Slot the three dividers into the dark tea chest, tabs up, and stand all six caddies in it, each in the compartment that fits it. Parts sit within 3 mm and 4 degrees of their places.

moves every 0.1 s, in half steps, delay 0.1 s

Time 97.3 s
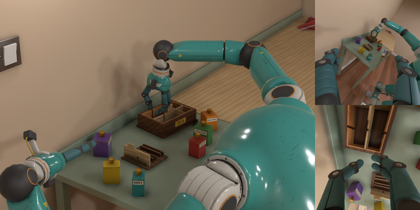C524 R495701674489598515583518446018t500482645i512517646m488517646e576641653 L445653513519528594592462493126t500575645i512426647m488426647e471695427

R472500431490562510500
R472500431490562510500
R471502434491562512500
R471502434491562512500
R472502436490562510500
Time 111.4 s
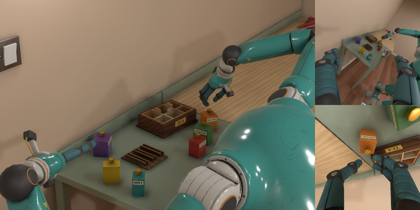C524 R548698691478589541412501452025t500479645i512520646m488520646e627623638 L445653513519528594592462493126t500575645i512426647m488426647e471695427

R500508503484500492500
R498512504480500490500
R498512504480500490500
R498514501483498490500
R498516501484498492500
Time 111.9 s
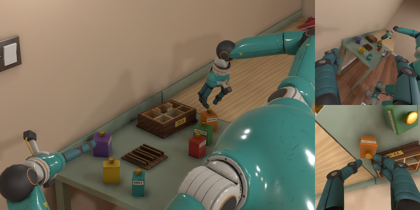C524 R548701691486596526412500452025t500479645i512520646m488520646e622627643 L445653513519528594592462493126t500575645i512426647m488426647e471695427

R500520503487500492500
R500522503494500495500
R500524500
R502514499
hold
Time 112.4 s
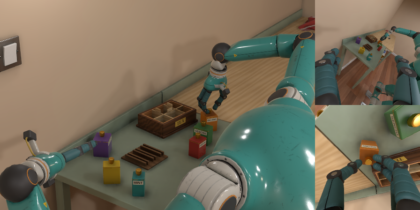C524 R548707692491598518413501451025t500479645i512520646m488520646e618631646 L445653513519528594592462493126t500575645i512426647m488426647e471695427

R500500500
Rt500504500i500497500m500496500
Rt500505500i500496500
Rm500495500
Rt500505500i500496500m500495500
Rt500505500i500496500m500495500
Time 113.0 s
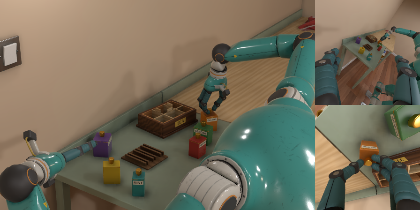C524 R548707691491598518413501451016t500483645i512517646m488516646e618631646 L445653513519528594592462493126t500575645i512426647m488426647e471695427

Rm500495500
Rt500499500i500496500m500499500
Rt500499500i500496501
Rm500501500
Ri500495500
Rt500502499i500499499m500498499
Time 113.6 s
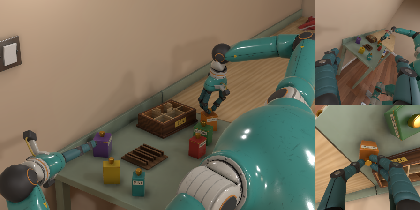C524 R548707691490598518413501451011t500485646i512512647m488514647e618631646 L445653513519528594592462493126t500575645i512426647m488426647e471695427

Rt500506498i500497498m500495498
Rt500505498
Rm500496499
Rt500505498i500497499m500496499
Rm500495499
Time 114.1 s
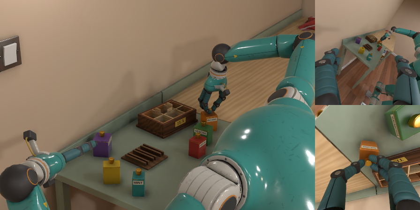C524 R548707691491598518413501451009t500486645i512510646m488513646e618631646 L445653513519528594592462493126t500575645i512426647m488426647e471695427

hold
R500498500t500505498
R500484500i500496499m500495498
R497464500500498500500
R488444501500494500500
R474430502500490500500t500506498
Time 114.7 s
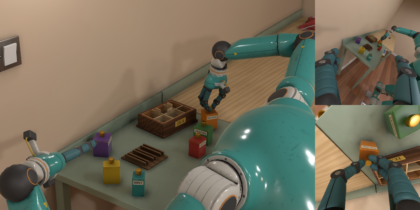C524 R548703691490598518413501451008t500486645i512510646m488513647e618630645 L445653513519528594592462493126t500575645i512426647m488426647e471695427

R452430503500486500500t500507498m500494498
R432438503499482498500t500508497i500496498
R418454503499480498500i500495498m500493497e435518526
R411468504500480500500
R406478505501480502500
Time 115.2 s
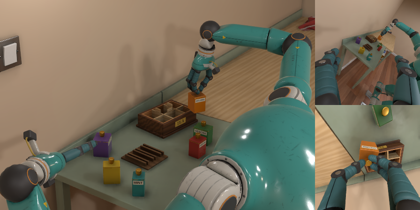C524 R533687692488598516421500439008t500487645i512510646m488513647e608633650 L445653513519528594592462493126t500575645i512426647m488426647e471694427

R406490505503480500500
R402496505503478500500
R404502504500478500500
R414506504500480500500
R426510505503482500500
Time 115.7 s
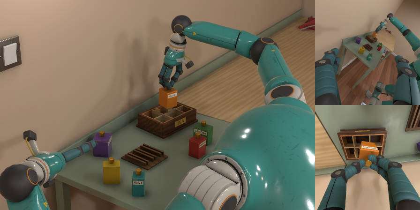C524 R507684693485598513435500424007t500487645i512509646m488513646e583639653 L445653513519528594592462493126t500575645i512426647m488426647e471694427

R450512502501484502500
R471510501501488502500
hold
R498500501
hold
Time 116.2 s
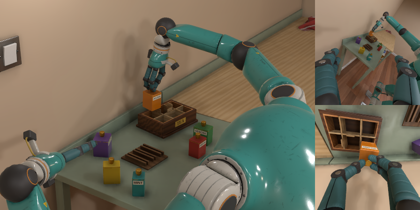C524 R495686693484598511445500416007t500487645i512509646m488513646e570641652 L445653513519528594592462493126t500575645i512426647m488426647e471694427

hold
hold
R501506502495492496500
R502512503491486494500
R501514502494490495500i500497499
R500512500
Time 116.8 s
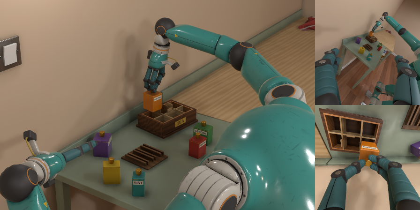C524 R495688693485599507450499414007t500487645i512509646m488513646e568642652 L445653513519528594592462493126t500575645i512426647m488426647e471694427

R500514500
R501516502
R500516500
R500514500
R500514500
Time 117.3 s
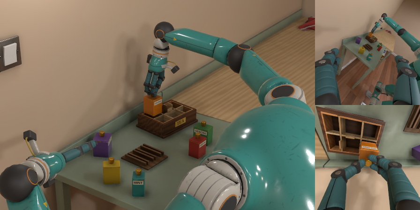C524 R495692694486599506451499413007t500487645i512510646m488513646e567644652 L445653513519528594592462493126t500575645i512426647m488426647e471694427

R500514500
R500510500
hold
hold
hold
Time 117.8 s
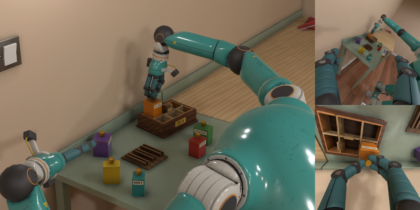C524 R495695694486599506451499413007t500487645i512510646m488513646e567645652 L445653513519528594592462493126t500575645i512426647m488426647e471694427

R500512500
R501526502
R501532502
R500532500
R500524500
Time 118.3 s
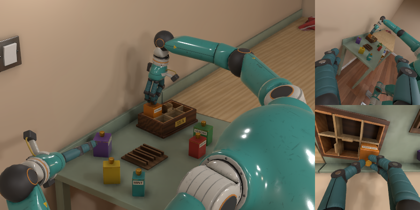C524 R495701694486599506451498413007t500487645i512510646m488513646e568647652 L445653513519528594592462493126t500575645i512426647m488426647e471694427

R502516499
R502510499
R500506500
hold
hold
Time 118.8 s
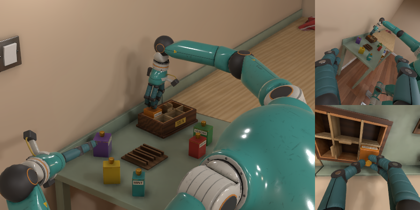C524 R495704694486599506451498413007t500487645i512510646m488513646e568649652 L445653513519528594592462493126t500575645i512426647m488426647e471694427

Rt500506498i500498499m500494498
Rt500502499i500499500m500498499
Rt500499500i500501500m500501500
Rt500498500i500502500m500502500
Rt500497500i500504500m500503500
Rt500497500i500504500m500504500
Rt500497500
Rt500499500i500504500m500501500
Rt500499500
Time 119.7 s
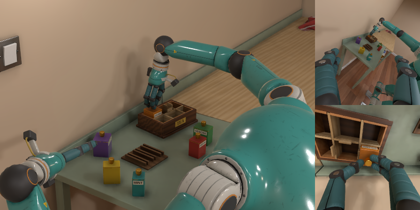C524 R495704694486599506451498413016t500483645i512514646m488517647e568649652 L445653513519528594592462493126t500575645i512426647m488426647e471695427

hold
hold
R502486499500502500500t500496500i500504500m500503500
R506472495501506502500
R527470483508514504500e557476510
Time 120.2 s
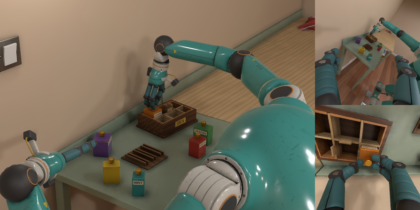C524 R495703694486599506450498413019t500481645i512517646m488518647e568648652 L445653513519528594592462493126t500575645i512426647m488426647e471695427

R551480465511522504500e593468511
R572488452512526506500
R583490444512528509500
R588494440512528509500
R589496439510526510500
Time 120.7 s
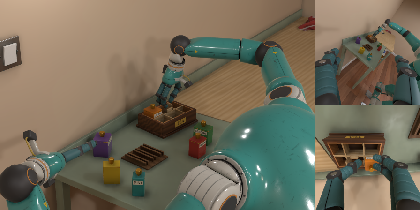C524 R510698684483596520434504425025t500478645i512520646m488520647e593640654 L445653513519528594592462493126t500575645i512426647m488426647e471695427

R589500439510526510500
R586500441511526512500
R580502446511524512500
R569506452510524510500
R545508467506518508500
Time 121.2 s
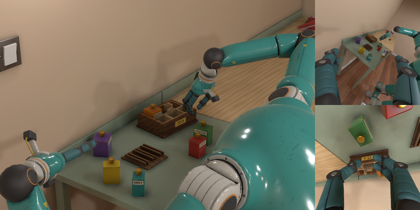C524 R534697669479591536417503444025t500478645i512520646m488520647e620628644 L445653513519528594592462493126t500575645i512426647m488426647e471695427

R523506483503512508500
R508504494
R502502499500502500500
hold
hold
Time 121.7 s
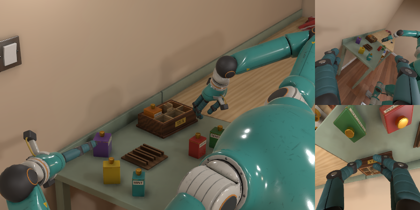C524 R541698664478588542411501453025t500478645i512520646m488520647e625624640 L445653513519528594592462493126t500575645i512426647m488426647e471695427

hold
R506492498496498498500
R514486492491496494500
R528488484484494492500
R539494476479492488500
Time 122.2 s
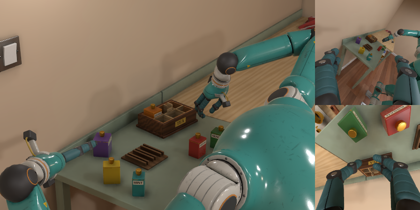C524 R543696663480591537413501452025t500478645i512520646m488520647e626623639 L445653513519528594592462493126t500575645i512426647m488426647e471695427

R545500474478492487500e523492481
R542506476479492488500
R528510484484494492500
R516512491490498493500
hold
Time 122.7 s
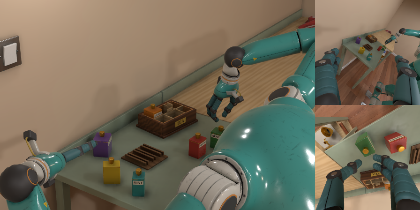C524 R553697657488597520416501446025t500478645i512520646m488520647e632620634 L445653513519528594592462493126t500575645i512426647m488426647e471694427

hold
R500500500
hold
R500500500498498501500
hold
R500500500500500500500
hold
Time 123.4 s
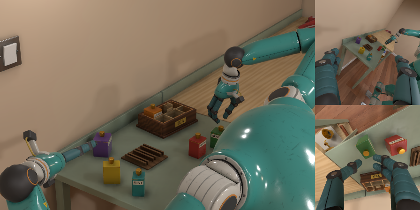C524 R554698657489598518416500445025t500478645i512520646m488520647e632620634 L445653513519528594592462493126t500575645i512426647m488426647e471695427

R500502500
R504512499
R509522498
R509528498
R504532499
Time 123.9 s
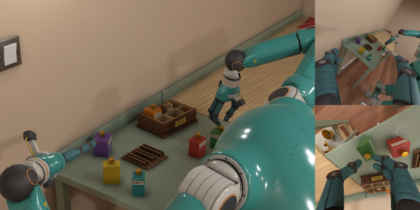C524 R555701657489598518416501445025t500478645i512520646m488520647e632620634 L445653513519528594592462493126t500575645i512426647m488426647e471694427

R502528499
R502520499
R500510500
hold
R500500500
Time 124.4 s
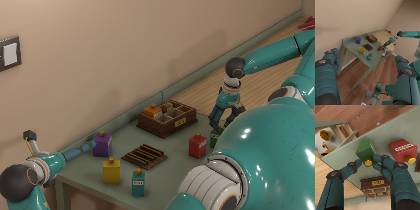C524 R555707656489598518416500445025t500478645i512520646m488520647e630620635 L445653513519528594592462493126t500575645i512426647m488426647e471694427

Rt500504500i500496500m500496500
Rt500505500m500495500
Ri500495500m500495500
Rt500505500i500495500m500495500
Rt500505500i500495500m500495500
Rt500505500i500495500m500495500
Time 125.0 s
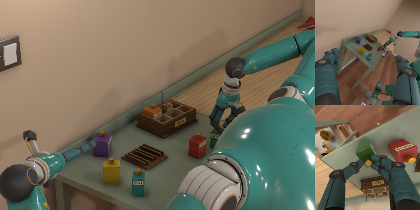C524 R555707656489598518416500445014t500484645i512515646m488515647e630620635 L445653513519528594592462493126t500575645i512426647m488426647e471694427

Rt500502500i500495500m500495500
Rt500499500i500495500m500500499
Rt500503499i500499500m500497499
Rt500507498i500498499m500495498
Rt500510496i500497498m500493498
Rt500507497m500494498
Rt500507497i500496498
